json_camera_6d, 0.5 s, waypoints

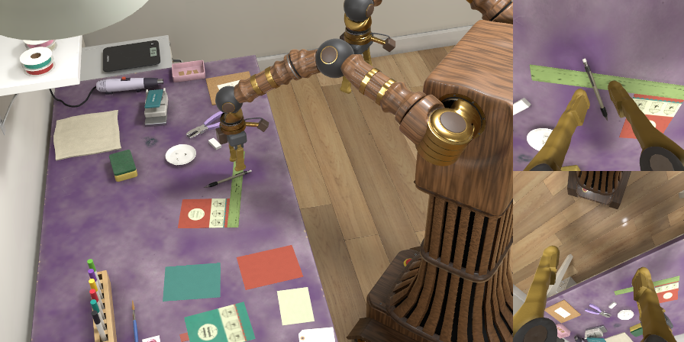R 265 -248 1853, 7 73 68, -59 58 -57, 100. L -53 -28 1947, 8 74 67, 36 60 -71, 28. Camera 1360, -7 -73 -67
{"right": {"position": [0.265, -0.248, 1.853], "rotation": [0.807, 0.353, -0.473, -0.585, 0.581, -0.566], "gripper": 0.100}, "left": {"position": [-0.053, -0.028, 1.947], "rotation": [0.931, -0.295, 0.215, 0.356, 0.602, -0.715], "gripper": 0.028}}

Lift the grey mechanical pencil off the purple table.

{"right": {"position": [0.265, -0.248, 1.853], "rotation": [0.807, 0.353, -0.473, -0.585, 0.581, -0.566], "gripper": 0.100}, "left": {"position": [-0.056, -0.029, 1.959], "rotation": [0.917, -0.314, 0.245, 0.391, 0.595, -0.703], "gripper": 0.028}}
